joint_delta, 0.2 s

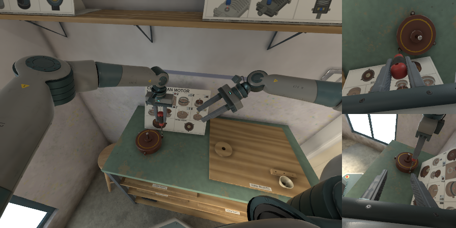R joints 86 80 -96 114 -48 51 -66, 512 -298 1150, 13 77 -62, 99 -17 0, 60. L joints 98 -4 -112 74 -77 71 46, 622 -119 1058, 1 1 -100, 46 89 1, 33. Torso joints 860. Base. Camera 135 -28 1588, 68 -21 -70, -29 -96 0

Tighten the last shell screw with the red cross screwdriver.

R500500500500500500499500 L510493483496520490770490 B500500500
